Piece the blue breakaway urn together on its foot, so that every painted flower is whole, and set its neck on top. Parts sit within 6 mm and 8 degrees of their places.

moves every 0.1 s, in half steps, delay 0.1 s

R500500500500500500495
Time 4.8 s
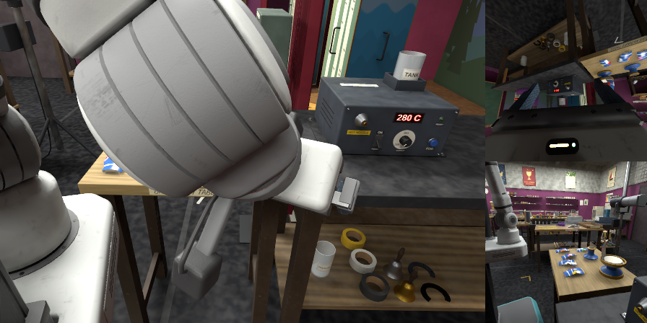C531 R517554319535568564411504545110e437456321

R497502506498494501500
R494506517494486501495
R490514534488474503495
R482522552481462504500
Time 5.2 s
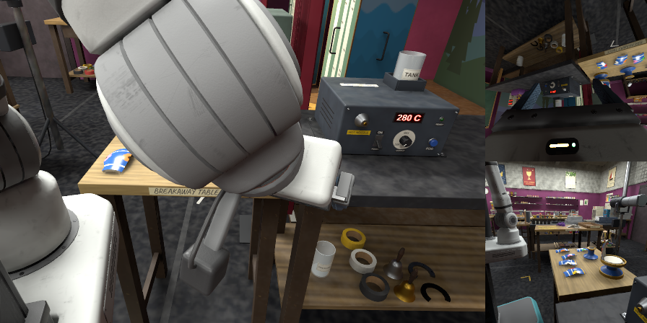C531 R516555321530571564408504539105e438456322

R476528567479452503495
R473530576478444501495
R469532578476440498500
R470532580474436495495
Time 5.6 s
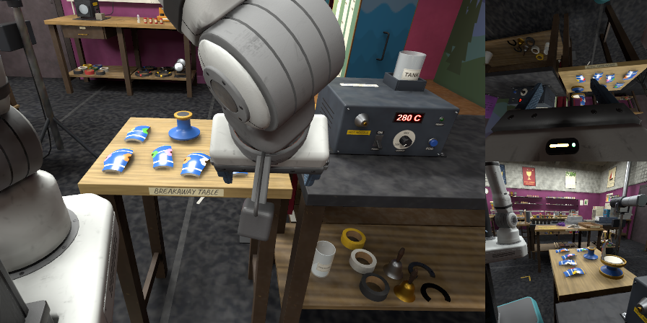C531 R511561335506581559400506502095e440456325

R470532580475434489500
R471532577478434485495
R473532576480434482500
R473530576484434477495
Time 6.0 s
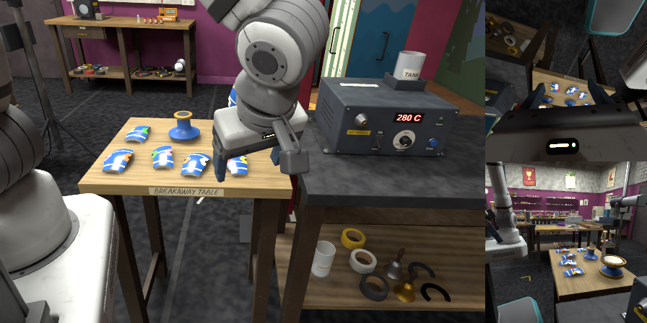C531 R505568351489590542412511454085e441456332

R473530576489434474500
R474530575493434472496
R474532575498436469500
R474530578503436466500
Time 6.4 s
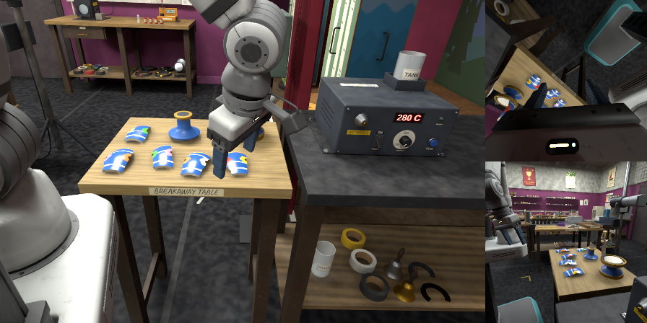C531 R500575367490595529447520418076e440455337

R474530578505438465500
R474530578507438464500
R474532578507438464500
R474532578507440464500
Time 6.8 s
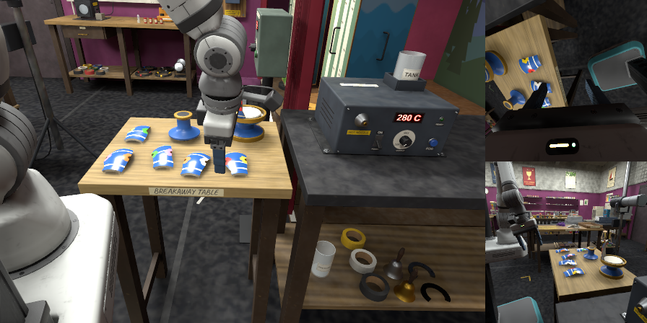C531 R494581383501595530496530405076e438455342

R472532579505440465500
R473532581504440467500
R473532581502440471500
R474532582500440472500
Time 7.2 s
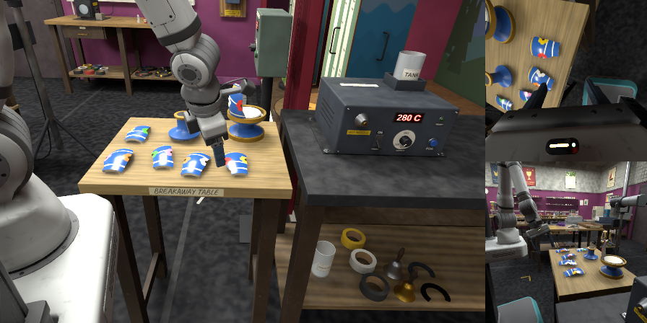C531 R487589402510593536550526418076e441457351

R473532585502440476500
R471534586504440479500
R471534586506442483500
R473532585510444485500
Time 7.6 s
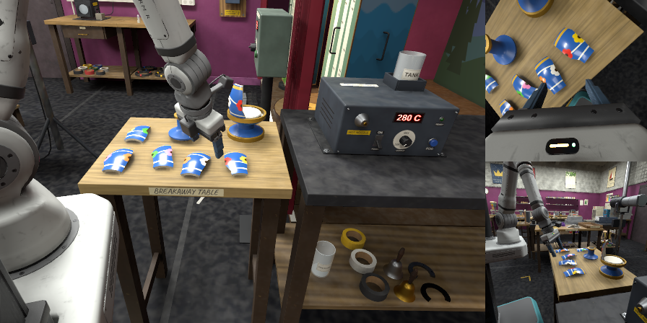C531 R482596417509591540581517443076e445460360

R474530582515448486500
R476530579520454486500
R479526570522460487500
R482522561522466487500
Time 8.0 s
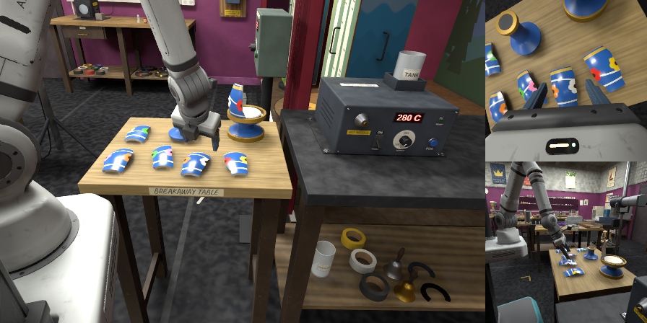C531 R476602434501586551597512478076e451467373

R488516544521474488500
R492510530516482488500
R496504516511490491500
hold
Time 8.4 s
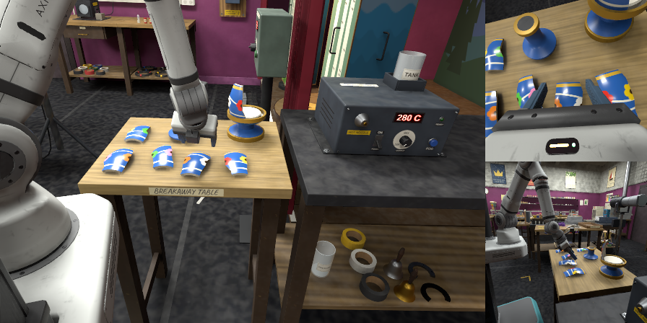C531 R473606443498579562600505497076e455473381

hold
R502500499
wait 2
R500502500
R501510502500498500500
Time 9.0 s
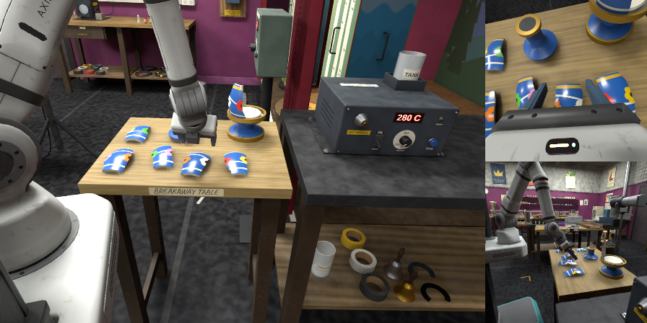C531 R473606443498578562600505497076e455473381

R500520504
R502534508
R502542511
R501542509501498502500
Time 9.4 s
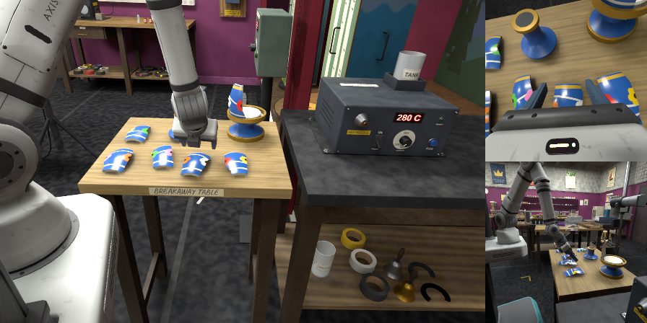C531 R473611444497578562600505498076e459478386

R501532506
R502520503
R499512503
hold
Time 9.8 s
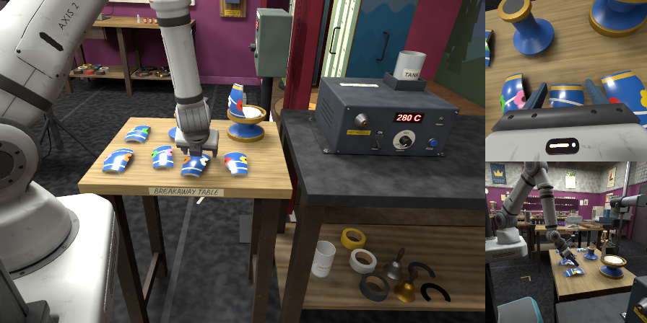C531 R474617445496578563600506499076e461482390

hold
R500502500500500500500
hold
R500502500500500500497
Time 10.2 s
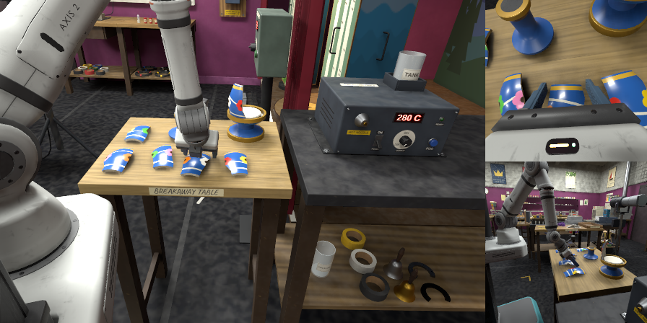C531 R474617445497578563600505499076e461482390

hold
hold
R497502499499500503497
hold
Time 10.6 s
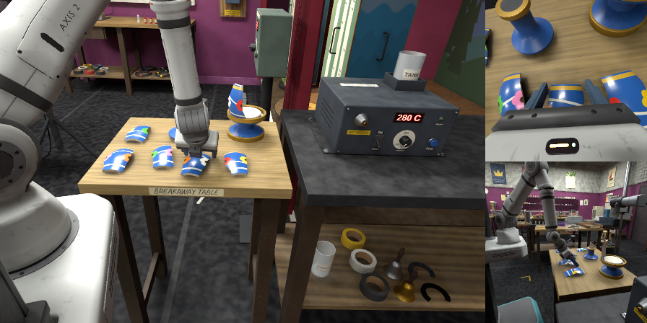C531 R474617445497578563600505499071e461482390

R497502499498500501497
hold
R497502499500500500497
hold
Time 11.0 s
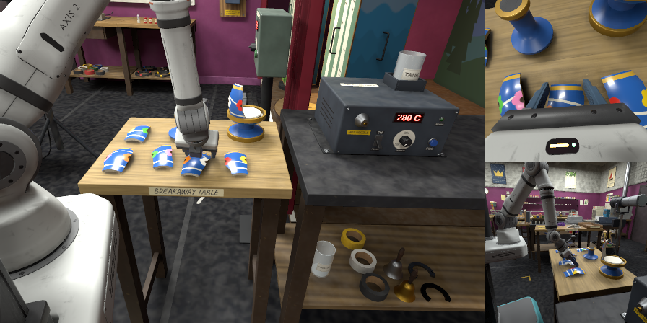C531 R474617445497578563600505499068e461482390

R500502500499500503497
hold
hold
R497502499500500500500
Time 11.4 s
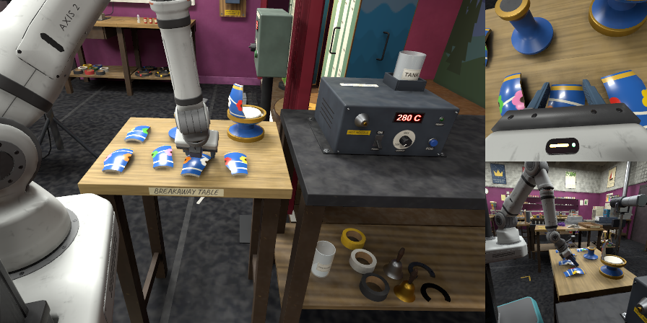C531 R474617445497578563600505499064e461482390

hold
hold
hold
R498490501494498501500
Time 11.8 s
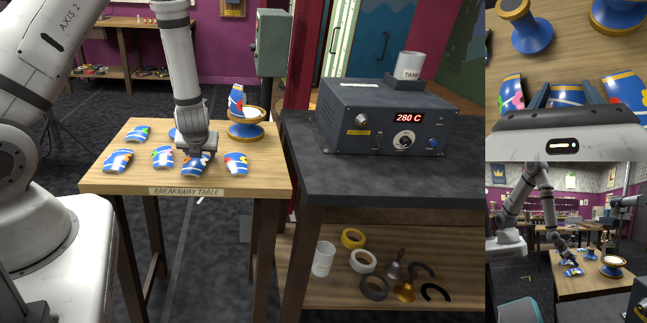C531 R474617445497578563600505499064e461482390

R497478499489498502500
R499466498488498500500
R501462497486498499500
R499462498483496498500
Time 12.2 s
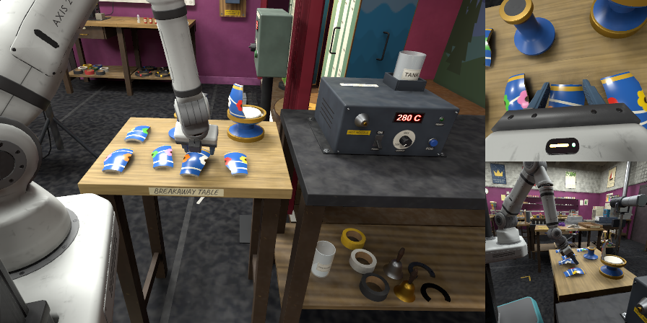C531 R473613445496581558600505500064e458478387

R497462495480498498500
R498462492481500495500
R499462491483500494500
R499466491484500493500
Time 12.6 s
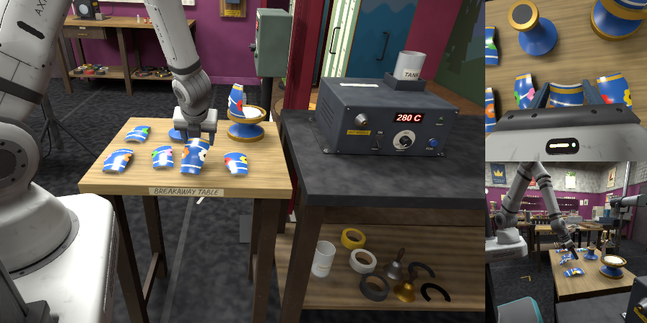C531 R473605444498588547600502500064e451471382

R498470489484502493500
R497476488487504494500
R498480489488504495500
R498486489489502497500
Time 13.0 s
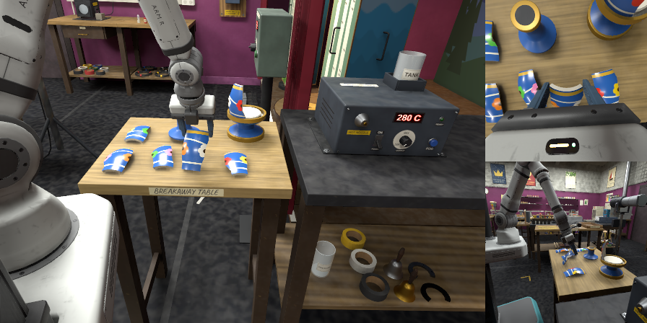C531 R473598442504593537600496499064e444466377

R501488490492502498500
hold
R501498497497500499500
hold
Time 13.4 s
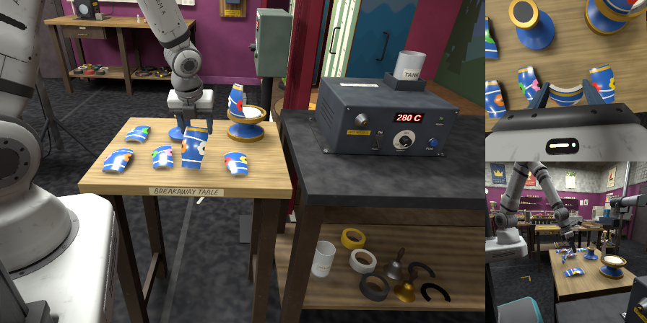C531 R473596440505594533600495498064e443465376

hold
R500498500500500500490
R500498500500500500490
R500500500500500500490
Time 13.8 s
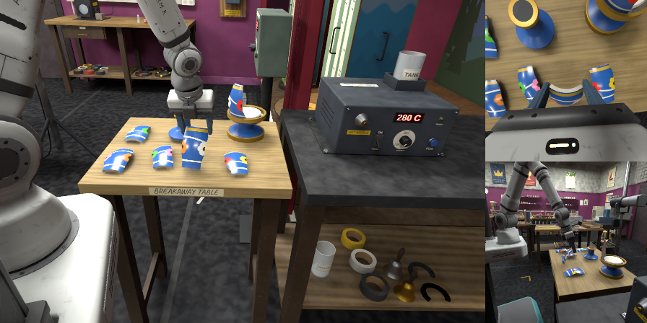C531 R473597440505595532600495498064e443465376

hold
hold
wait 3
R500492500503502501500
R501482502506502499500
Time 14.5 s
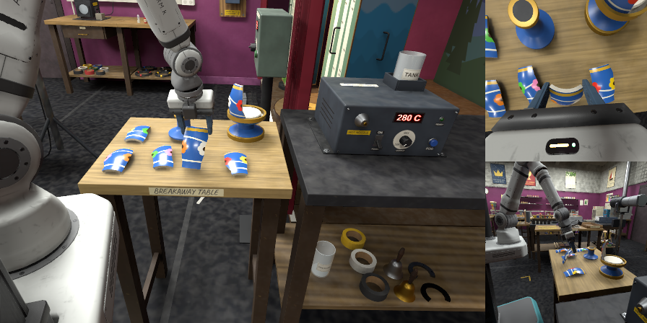C531 R473597440505595532600495498063e443465376

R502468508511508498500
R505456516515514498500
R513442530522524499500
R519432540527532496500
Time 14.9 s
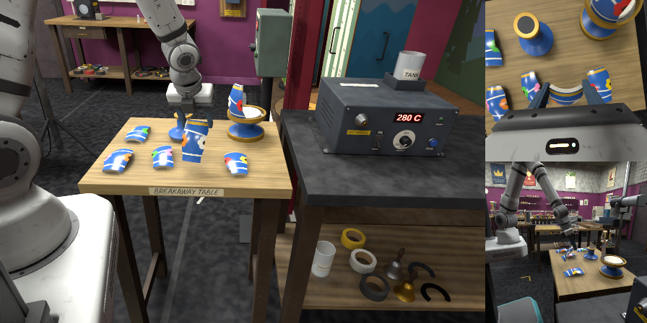C531 R474591442508592539600494492063e441463372

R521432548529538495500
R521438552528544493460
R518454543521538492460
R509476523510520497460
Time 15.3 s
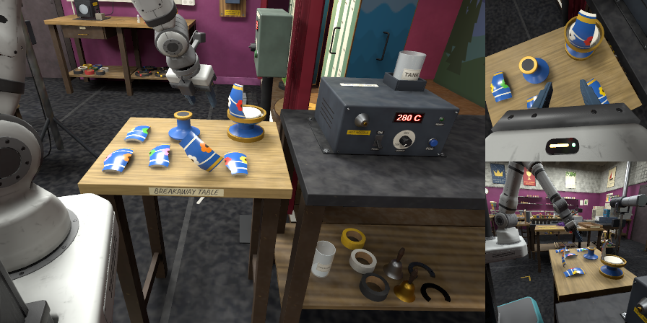C531 R478577452524582552593495465054e436460367

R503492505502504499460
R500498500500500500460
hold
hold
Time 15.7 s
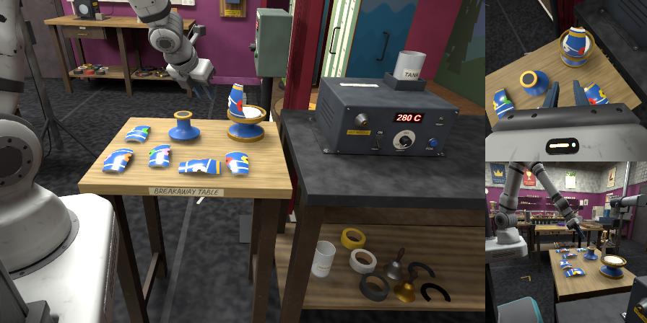C531 R479575454530579553590495456023e434460367

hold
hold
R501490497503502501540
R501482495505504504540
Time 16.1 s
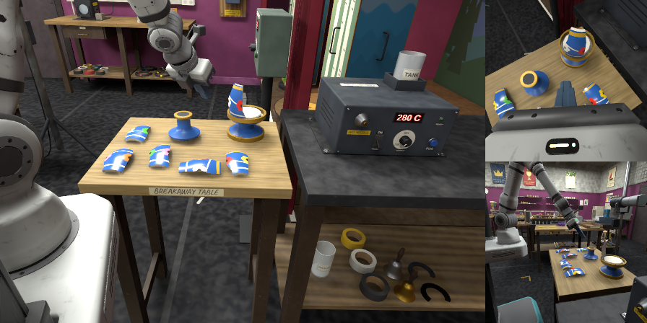C531 R479575454530579553590495456000e434460367

R502480492507506508540
R503482489505508509540
R504486486505508509540
R504490484502510511540
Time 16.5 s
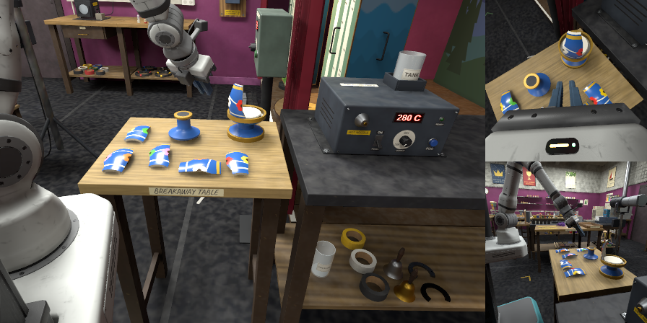C531 R479571453529578555588501453016e433458363

R504494484501510509540e497496488
R505498485499512510540
R506510475495518515533
R509516467492526518500
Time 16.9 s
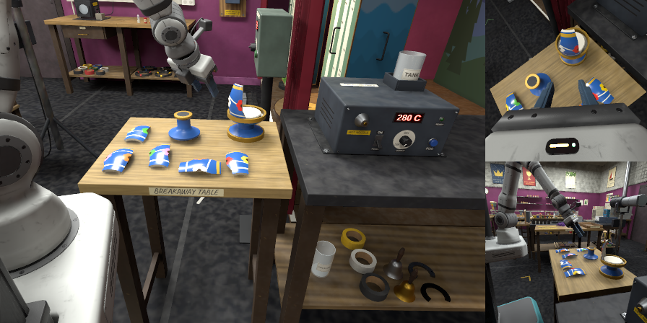C531 R480570450527580554584508446057e433458360

R509536467488530516500
R509544467486532515500
R510548466486534513500
R510554466484534509500
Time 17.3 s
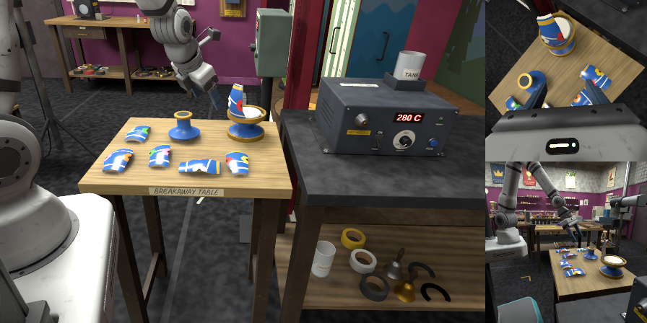C531 R482576444527586543571512431076e435458363

R510558469484534505500
R509560472485536502500
R508560470487536498500
R509558467490534494500
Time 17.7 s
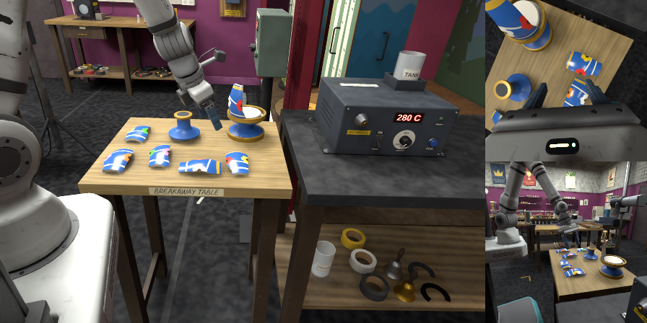C531 R484590436532592524549506413076e439463373

R508554470494534490500
R509550472498532485500
R507544477503530482500
R507538480509526483500
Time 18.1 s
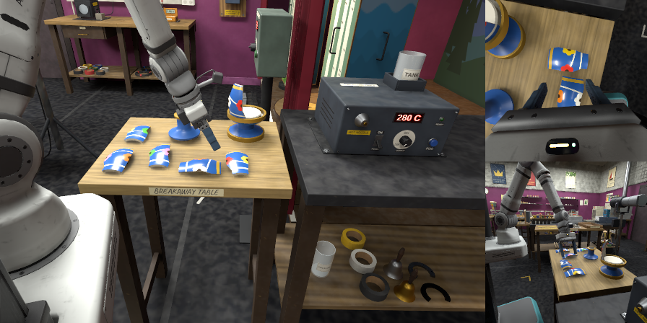C531 R485600430542590513530499405076e441467381

R504526486512520484500
R502516492513514486500
R501508497509508492500
hold
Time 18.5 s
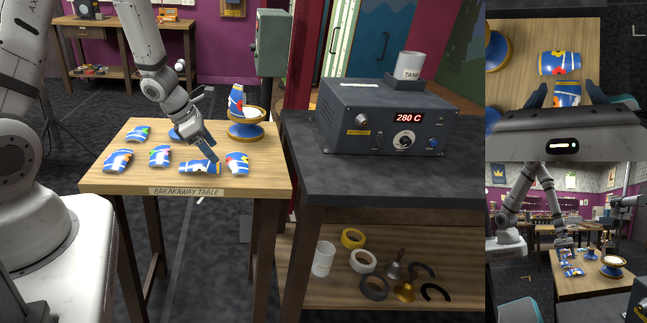C531 R486606427554584511515504401076e441471388

hold
hold
hold
R504508500
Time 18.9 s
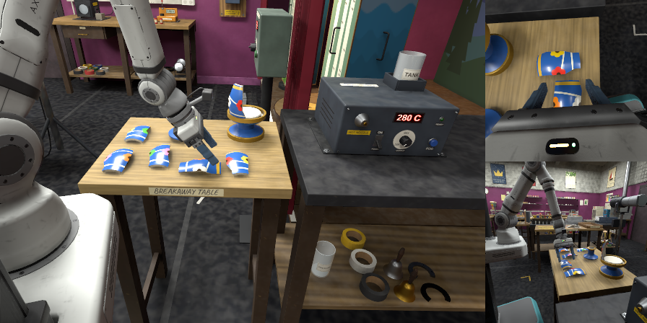C531 R486606427555583512514505401076e441472388

R507518500500498500500
R513532502499498498500
R515540503
R515538503
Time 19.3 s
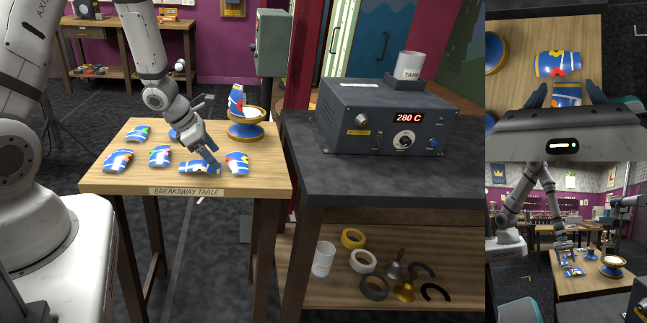C531 R489612428555583512515505401076e444476393

R510530501
R504520500
R503512501
hold
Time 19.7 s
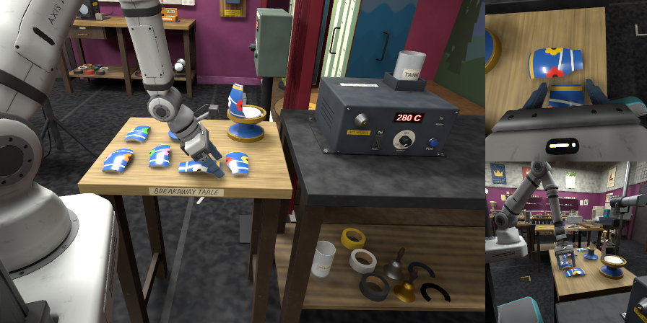C531 R490617428555583512515505401076e447480397

hold
R500500500500498500497
R500500500500498500496
hold
R500500500500500500497
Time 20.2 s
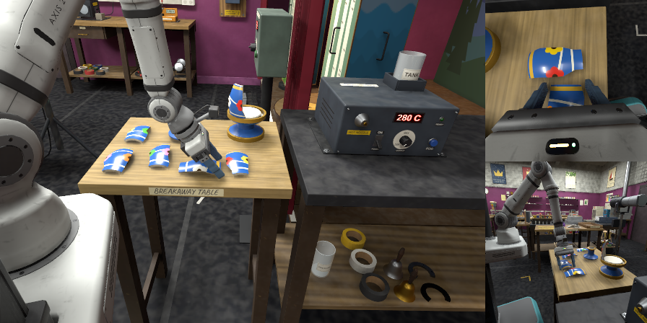C531 R490617428555583513516505401072e447480397

hold
R500500500500500500497
hold
R500500500500500500497
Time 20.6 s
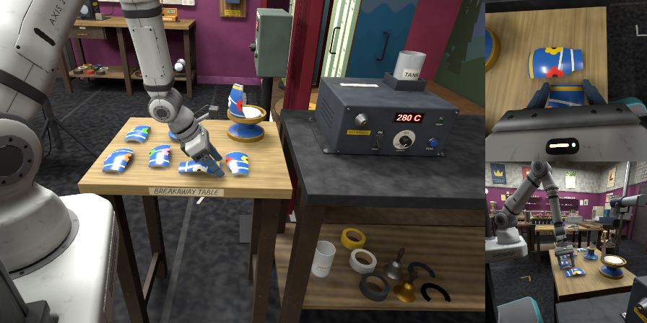C531 R490617428555583513516505401066e447480397

hold
hold
R500500500500500500497
hold
R500500500500500500496
R500500500500500500508
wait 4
R500488500499500503500
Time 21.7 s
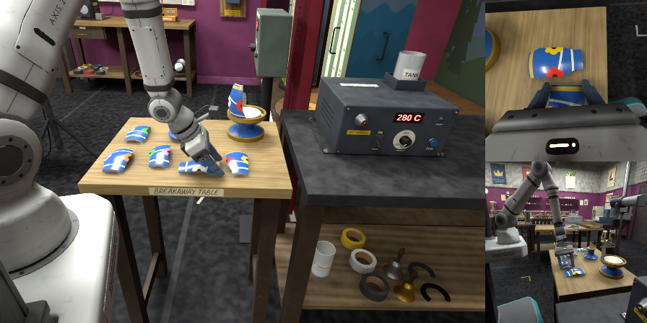C531 R490617428555583512516504401064e447480397

R500476500497500506500
R500466500496500509500
R497464499494500510500
R496462500494498510500
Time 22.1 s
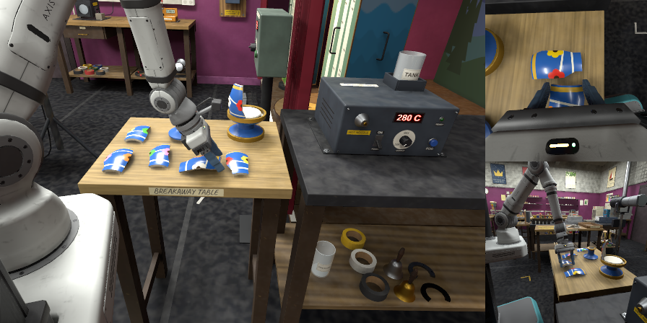C531 R490612428551585511515503401064e446476393

R495460499494498510500
R495460499493500511500
R492462498493500511500
R490468499493500511500
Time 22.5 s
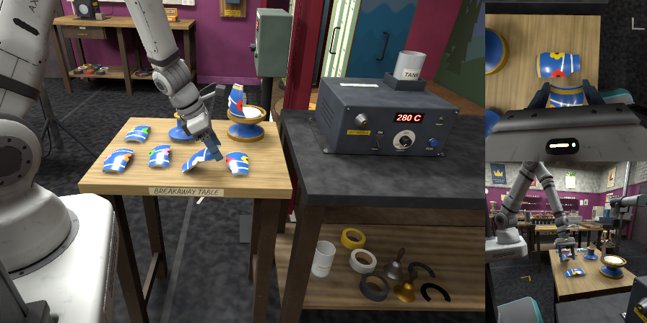C531 R489603428544590506516499401064e443470384

R490470499493500511500
R490474499493502511500
R488478500494502510500
R489486497494502510500
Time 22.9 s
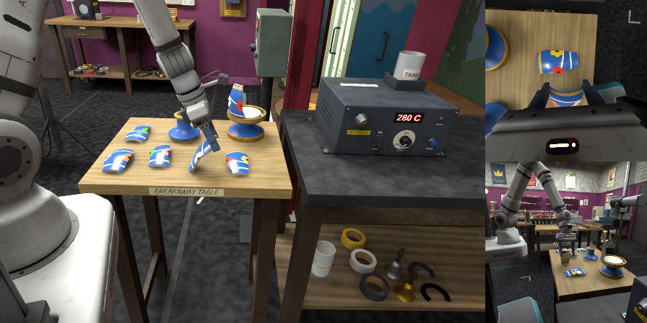C531 R487598427538593502515496401064e442467380

R491488501496502509500
R496492500
hold
hold
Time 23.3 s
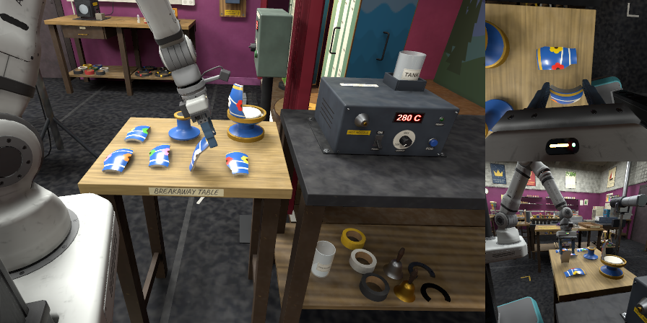C531 R486596427533594500515495401064e441466379

hold
R500500500500500500490
hold
hold
hold
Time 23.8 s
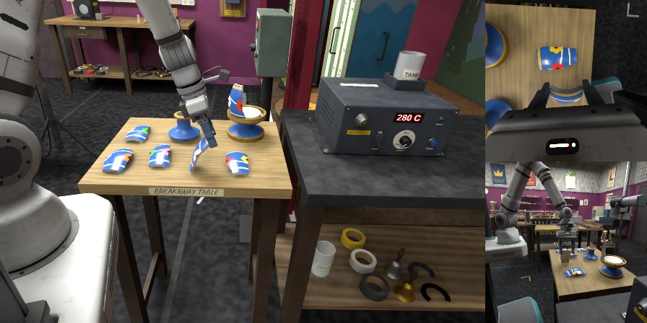C531 R486596427533594500515494401063e441466379

hold
R499492498
R497482502
R492464514500500496500
R486450531499498494500
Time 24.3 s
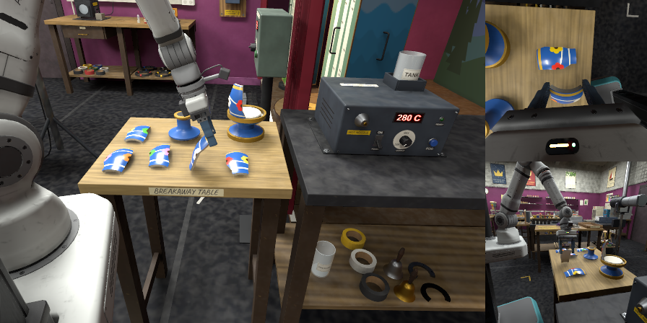C531 R485594428534594500515494401063e439465377

R475438556501496490500
R470434575502494487500
R472432591501496486500
R476436597500500484500
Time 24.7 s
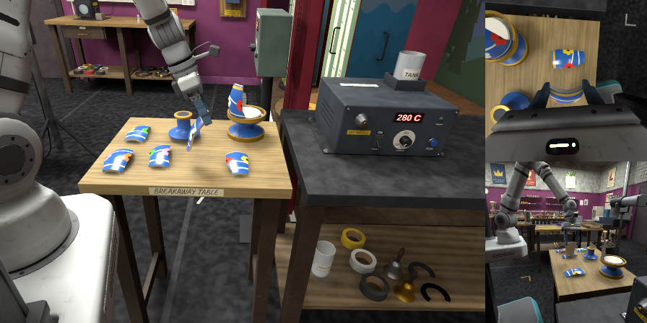C531 R481582438540592501517494402063e434464376

R487446605501504481500
R501458608499508478500
R517476613499512475500
R529490613498516473500
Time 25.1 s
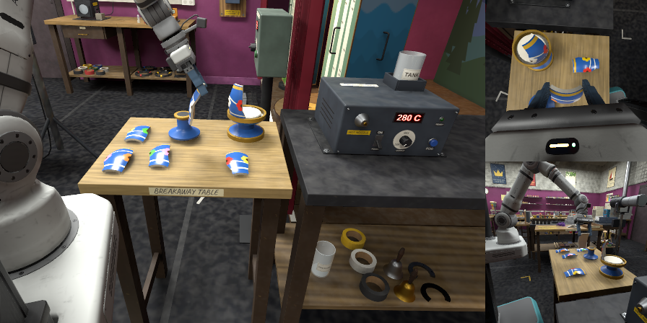C531 R478570463554584498512490401063e430471391

R542496608499520470500
R551498595501522469500
R553500575501522469500
R550500554500520472500
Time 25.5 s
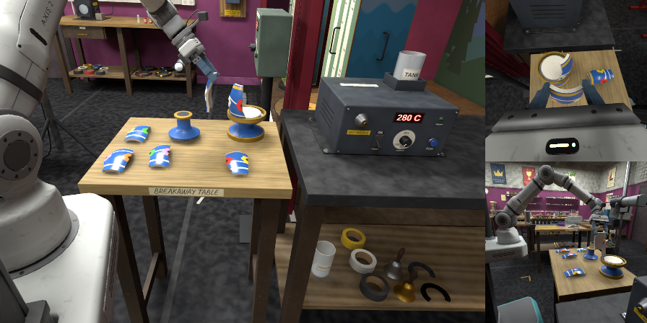C531 R486569482567573490497489401063e432485407

R537500532498518480500
R524500514496514486500
R511500503
hold
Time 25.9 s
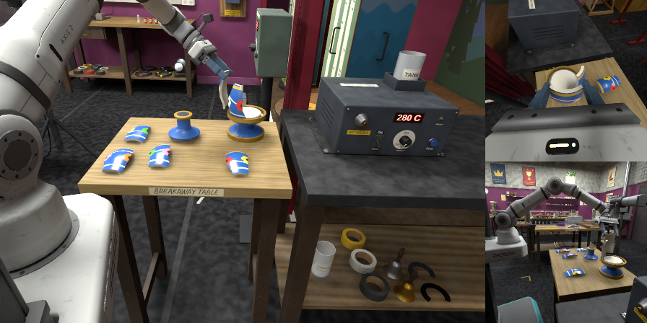C531 R494569491575562479482489402063e434500418

hold
hold
hold
R506502499
R513504499
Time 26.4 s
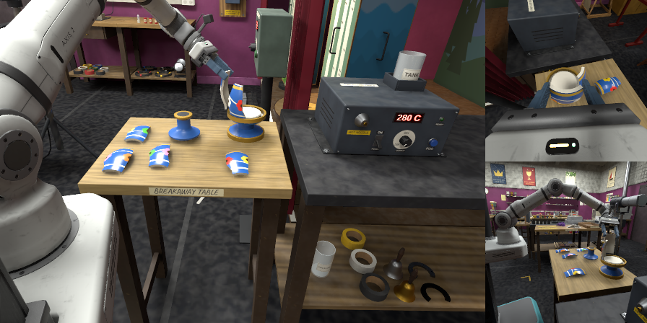C531 R494569491576561479481489402063e434500418

R516504500499500498500
R514504501
R511506498
R510506497
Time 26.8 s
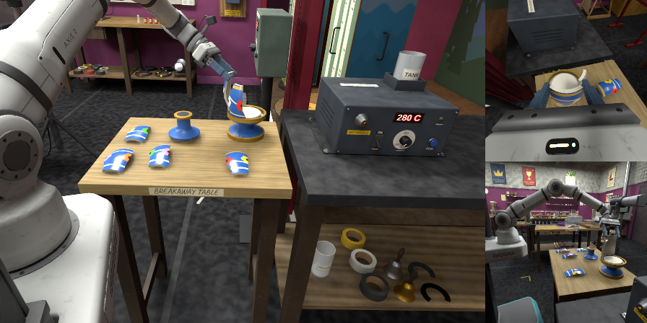C531 R497570491577561478481489402063e435502419

R509506495
R507506496
R503506498500498500500
R500508500
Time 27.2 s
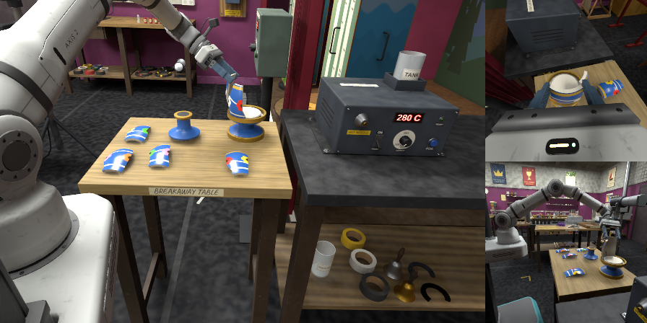C531 R499572490577561478481489402063e436502419

R499508498500498500500
R499510498500496500500
hold
hold
